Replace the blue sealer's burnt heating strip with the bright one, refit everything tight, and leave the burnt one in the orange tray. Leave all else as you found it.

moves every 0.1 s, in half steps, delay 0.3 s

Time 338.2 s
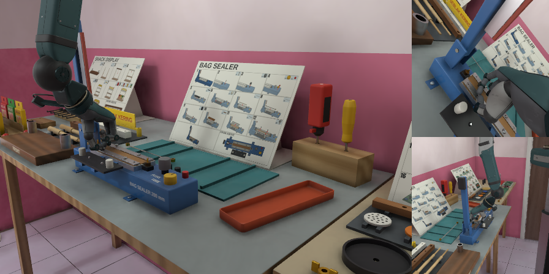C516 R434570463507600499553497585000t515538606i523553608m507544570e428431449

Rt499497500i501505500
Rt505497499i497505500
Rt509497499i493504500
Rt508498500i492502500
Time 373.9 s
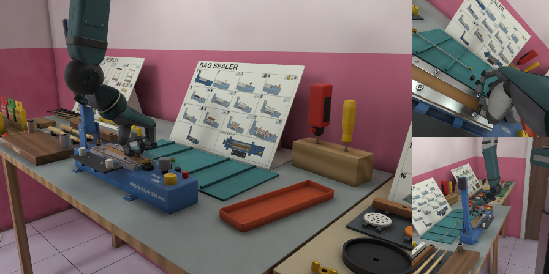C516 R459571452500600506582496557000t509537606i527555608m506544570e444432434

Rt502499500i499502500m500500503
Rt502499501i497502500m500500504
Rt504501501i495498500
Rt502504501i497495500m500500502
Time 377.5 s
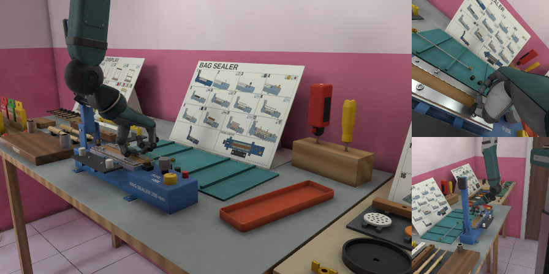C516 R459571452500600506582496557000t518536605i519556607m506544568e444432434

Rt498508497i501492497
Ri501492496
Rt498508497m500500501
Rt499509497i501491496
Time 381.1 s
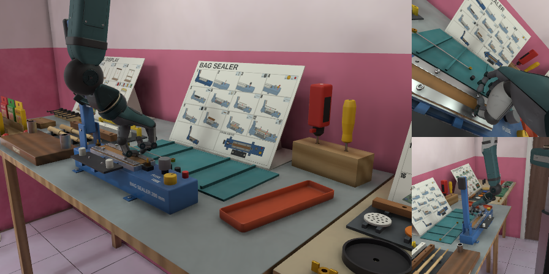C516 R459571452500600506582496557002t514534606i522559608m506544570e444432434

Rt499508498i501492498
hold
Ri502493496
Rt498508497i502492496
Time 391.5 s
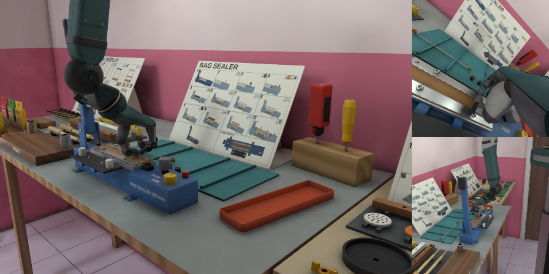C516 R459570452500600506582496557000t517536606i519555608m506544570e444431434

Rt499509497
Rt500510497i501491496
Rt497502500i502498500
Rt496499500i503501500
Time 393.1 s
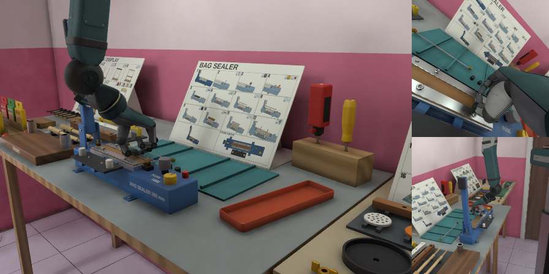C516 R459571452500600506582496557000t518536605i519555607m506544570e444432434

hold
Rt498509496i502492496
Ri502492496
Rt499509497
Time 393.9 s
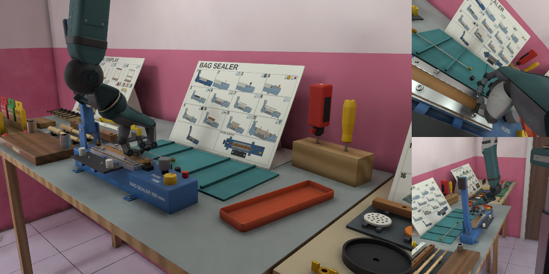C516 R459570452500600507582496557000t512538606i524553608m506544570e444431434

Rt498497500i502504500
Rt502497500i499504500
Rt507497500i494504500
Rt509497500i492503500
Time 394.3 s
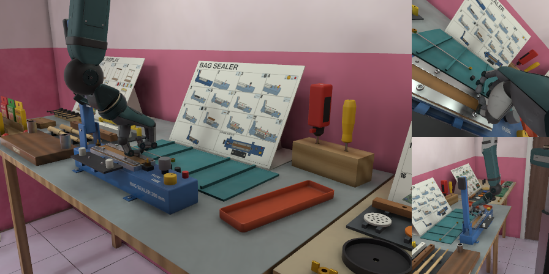C516 R459571452500600506582496557000t509537606i527555608m506544570e444431434

Rt507499500i493501500
Rt504502499i497496499
Rt501507498i500492498
Rt501509497i502490497
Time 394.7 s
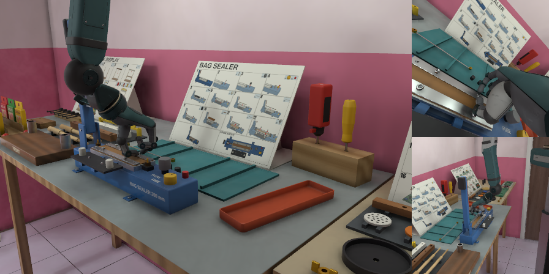C516 R459571452500600506582496557003t516534606i520559608m506544570e444432434

Rt499508498i501492497
hold
Ri501493496
Rt499508497
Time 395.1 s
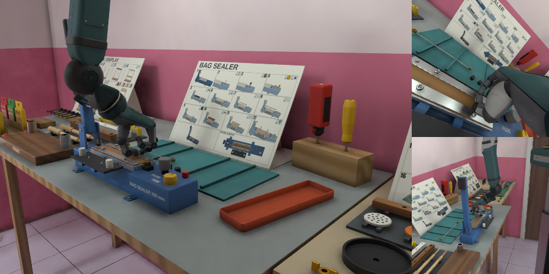C516 R459571452500600506582496557000t518536606i519555608m506544570e444431434

hold
Rt498508497i502492497
Rt499509497i503492497
hold
Ri500492496
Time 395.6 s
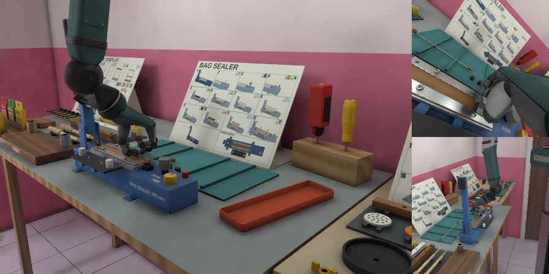C516 R459571452500600506582496557000t516537606i519555608m506544570e444431434

Rt498499500i502500500
Rt496496500i503503500
hold
Rt500496500i501504500
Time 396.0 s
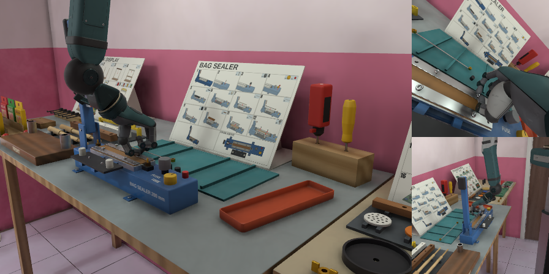C516 R459570452500600507582496557000t512540606i524553608m506544570e444431434

Rt505497500i496504500
Rt509497500i493504500
Rt508498500i492503500
Rt505501500i496499499
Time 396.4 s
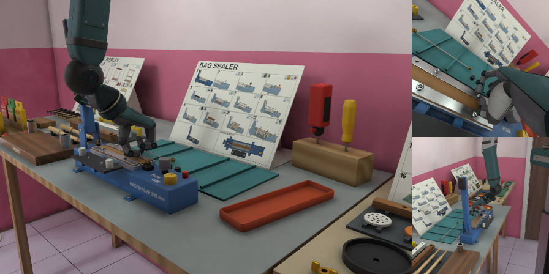C516 R459571452500600506582496557000t509536606i527556608m506544570e444432434

Rt502505499i499493498
Rt501509498i501490497
Rt499508497i501490497
hold
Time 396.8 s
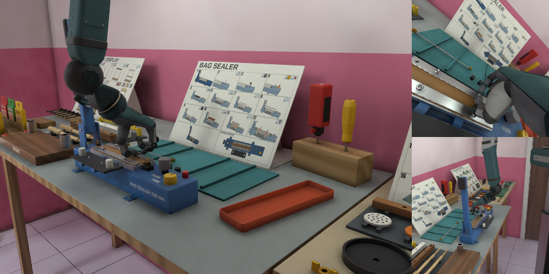C516 R459571452500600506582496557003t518533606i519559608m506544570e444432434

Rt499507497
Ri502493497
Rt499508497
Rt498508497
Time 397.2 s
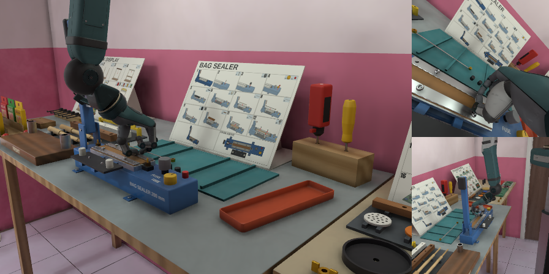C516 R459571452500600506582496557000t517536606i519554608m506544570e444431434

Ri501492496
Rt499509497
hold
Rt498501500i503499500
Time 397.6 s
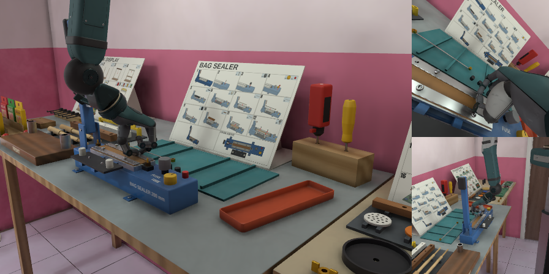C516 R459570452500600506582496557000t515537606i521554608m506544570e444431434

Rt496498500i504501500
Rt496497500i505502500
Rt498497500i502503500
Rt503497500i498504500
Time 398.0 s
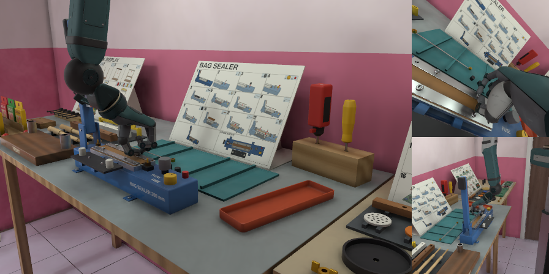C516 R459570452500600506582496557000t512539606i524553608m506544570e444431434

Rt507497500i493504500
Rt509497500i492503500
Rt507499499i495500499
Rt503503499i498496498
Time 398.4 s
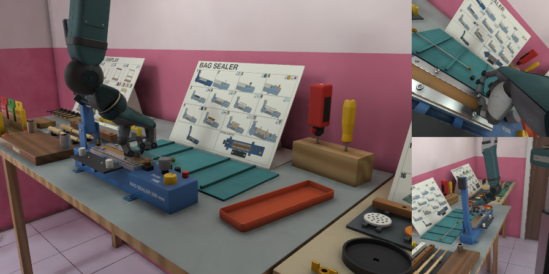C516 R459571452500600506582496557000t509536606i526556608m506544570e444432434

Rt501508498i500491497
Rt501509498i501490497
Rt499507498
Rt499507497
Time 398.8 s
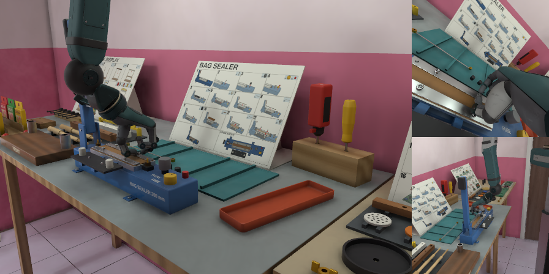C516 R459571452500600506582496557002t518534605i519558608m506544570e444432434

Rt499508497
Rt498508496i502492496
hold
Rt498509497
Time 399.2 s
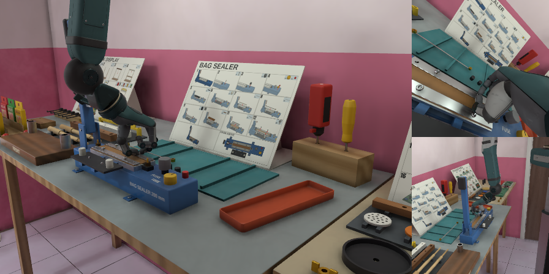C516 R459570452500600506582496557000t517536606i519555608m506544570e444431434

Ri501492497
Rt500509497i501492497
hold
Rt501505498i501495498
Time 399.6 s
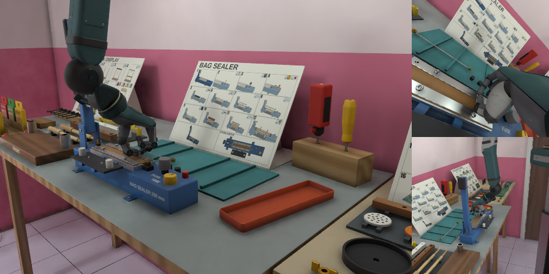C516 R459570452500600507582496557000t515537606i520555608m506544570e444431434

Rt498500500i503500499
Rt496496500i505503499
Rt497496500i503504500
Rt501496500i499504500
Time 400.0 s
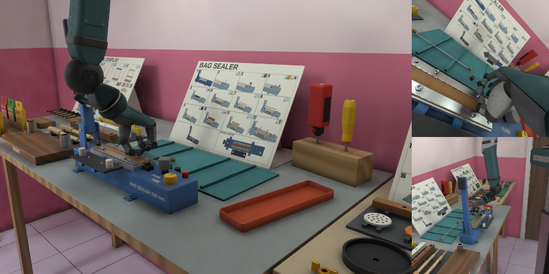C516 R459570452500600507582496557000t511539606i523553608m506544570e444431434

Rt506497500i495504500
Rt508497500i493503500
Rt499500500i501500500
Rt501499500i499501500m500500502
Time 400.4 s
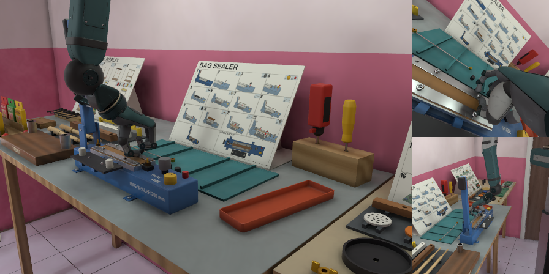C516 R459571452500600506582496557000t509536606i526556608m506544570e444432434

Rt503499501i497502500m500500504
Ri495503500
hold
R500498500t501499500
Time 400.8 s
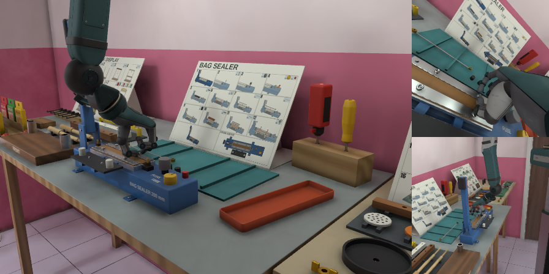C516 R459571452500600506582496557002t512534606i523559608m506544571e444432434

hold
hold
hold
hold
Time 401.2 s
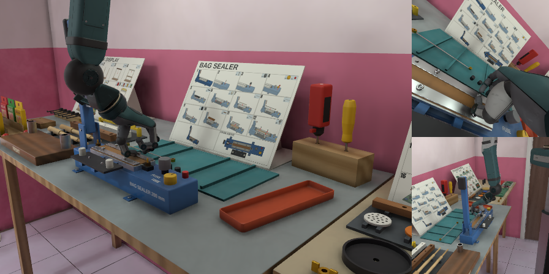C516 R459571452500600506582496557005t517533607i518562608m506544574e444431434

Rt500505500i500495500
hold
Ri500495500
Rt500498500i500495500
R500500500i501495500
Rt500499499i500499499
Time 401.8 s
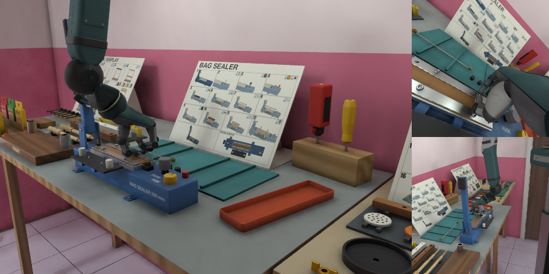C516 R459571452500600506582496557000t517536607i518558608m506544574e444431434

Rt501502498i501498497m500500498
Rt501505497i501496496m500500497
hold
Rt501505499i501494498m500500497
Rm500500497
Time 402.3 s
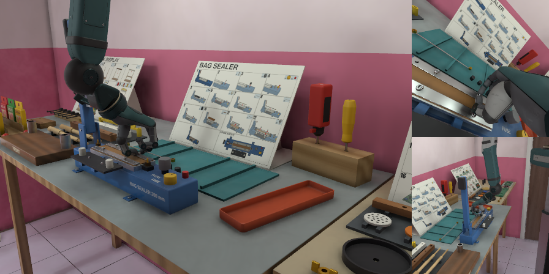C516 R459571452500600506582496557000t518535606i519555607m506544573e444431434

Rm500500497
Rt500504498m500500497
Rm500500497
Rm500500497
hold
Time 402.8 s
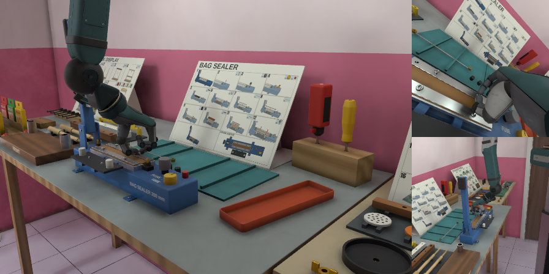C516 R459570452500600506582496557000t518536606i519555608m507544569e444431434

Rm500500497
hold
hold
hold
hold
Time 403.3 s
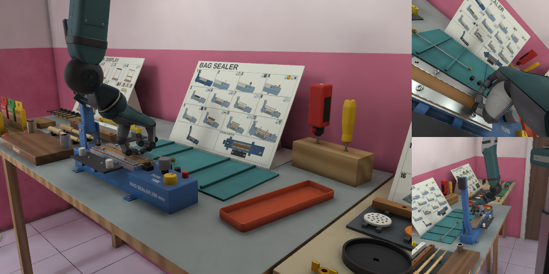C516 R459570452500600506582496557000t518536606i519555608m507544564e444431434

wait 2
Rt501503498i501497498m500500501
Rt500498500i500504500m500500502
Rt500497500i500505500m500500503
Rm500500503
Rt502498500i499502500m500500503
hold
Rt502500500i499499500m500500502
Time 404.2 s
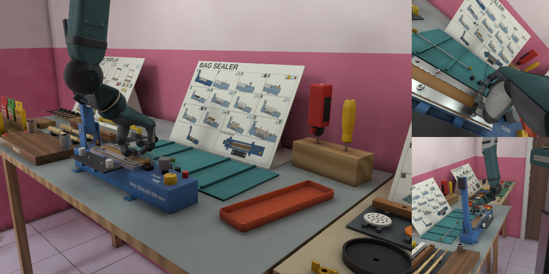C516 R459571452500600506582496557002t518534605i519559608m507544566e444431434

Rt501502499i500497499
Rt500506498i501492498
Rt500509497i502490497m500500501
Rt498508498i501491497
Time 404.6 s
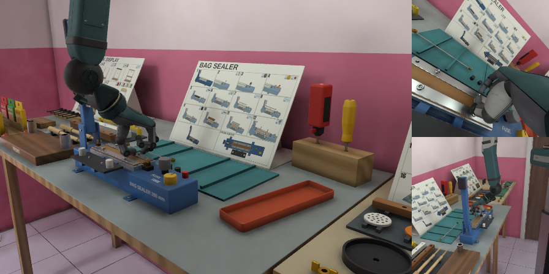C516 R459571452500600506582496557003t520533605i518559608m507544568e444431434

hold
Rm500500501
Rt498507497i502492496
Rt497508497
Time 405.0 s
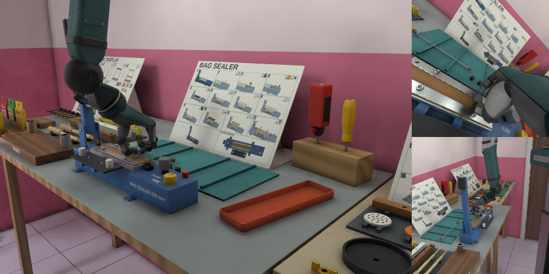C516 R459570452500600507582496557000t519536605i519555608m507544569e444431434

Ri503492496
Rt497509497i502491496
hold
Ri499491496
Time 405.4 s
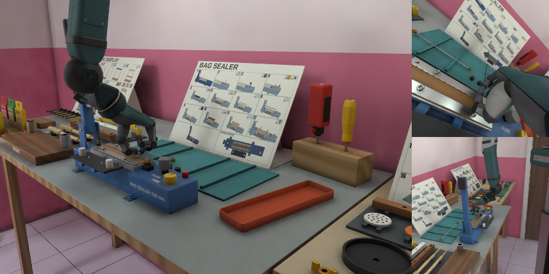C516 R459570452500600506582496557000t517537606i520555609m507544570e444431434

Rt497501500i502498499
Rt495499500i503501499
Rt495498499i503502499
Rt498497500i501504500
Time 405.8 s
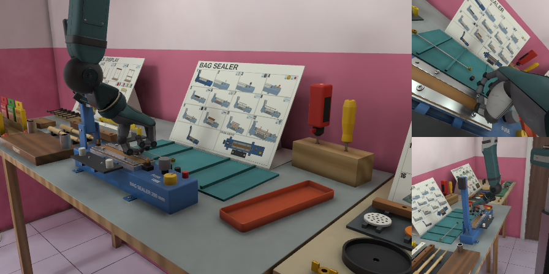C516 R459570452500600507582496557000t513538606i525554609m507544570e444431434

Rt504497500i497505500
Rt509497500i493504500
Rt510498500i492503500
Rt507500500i495499500
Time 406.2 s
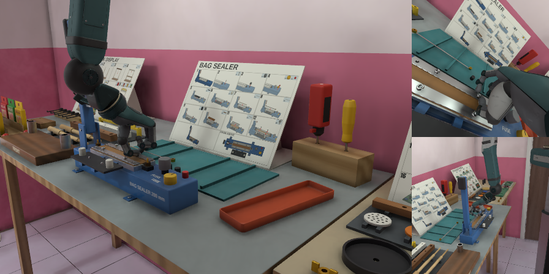C516 R459571452500600506582496557000t509536605i527556608m507544570e444431434

Rt502504499i498494499
Rt501508498i501490498
Rt498508497i501490497
hold
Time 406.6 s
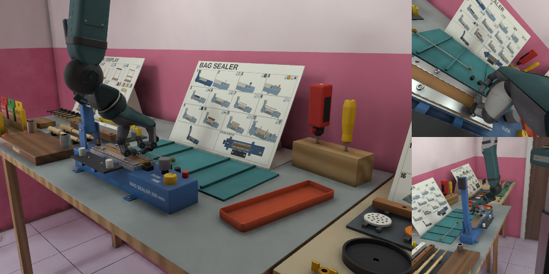C516 R459571452500600506582496557002t520534606i519559608m507544570e444431434

Rt498507497
Ri502493496
Rt498508497
Rt498508497
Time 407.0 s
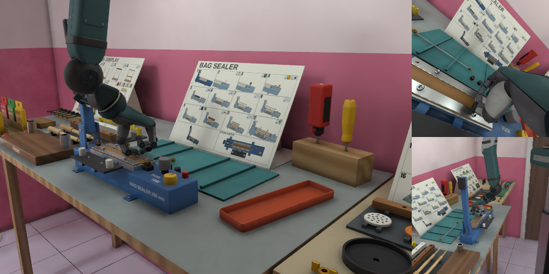C516 R459570452500600506582496557000t518536606i519555608m507544570e444431434

Rt498508497i502492496
Rt498509497
Ri501491496
Rt497501500i502498500
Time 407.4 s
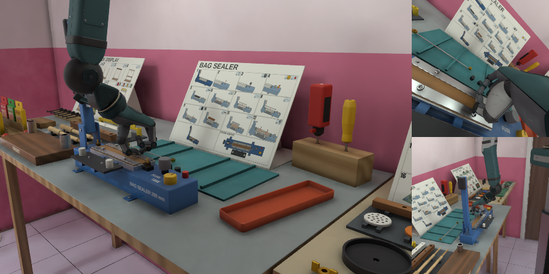C516 R459570452500600506582496557000t516537606i520555609m507544570e444431434

Rt496499500i502500500
Rt495497500i502504500
Rt497497499
Rt502497499i498505499
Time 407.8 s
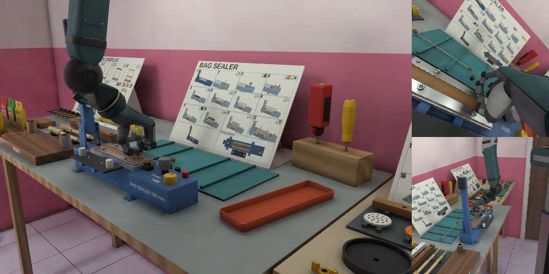C516 R459570452500600506582496558000t513538606i526553609m507544570e444431434

Rt507497500i494504500
Rt510498500i491503500
Ri494501500
Rt504502499i497496499
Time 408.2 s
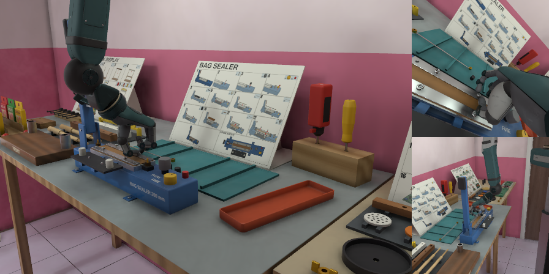C516 R459571452500600506582496557000t511535605i526557608m507544570e444431434

Rt501506498i500492497
Rt500509498i501490497
Rt499507498
Ri501492497
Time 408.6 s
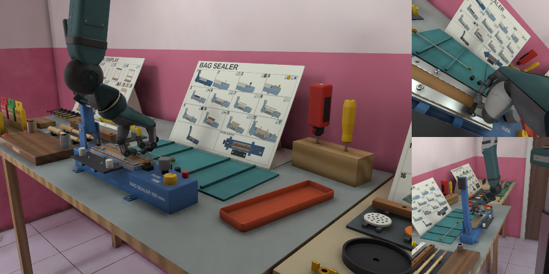C516 R459571452500600506582496557000t519536605i519556607m507544570e444431434

Rt498507497i502492496
hold
Rt498508497
Rt498508497i502492496
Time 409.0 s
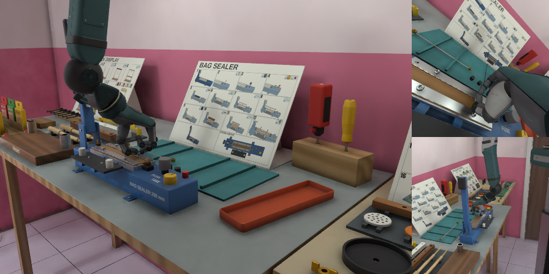C516 R459570452500600506582496557000t519536606i519555608m507544570e444431434

Rt498509497
Ri501491496
hold
Rt496501500i502498499
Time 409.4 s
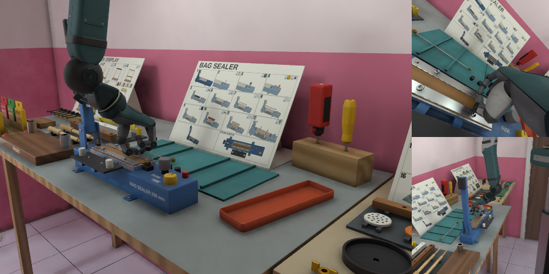C516 R459570452500600506582496557000t516537606i522555609m507544570e444431434

Rt495498500i504501499
Ri503502499
Rt500497500i501504500
Rt505497500i495505500
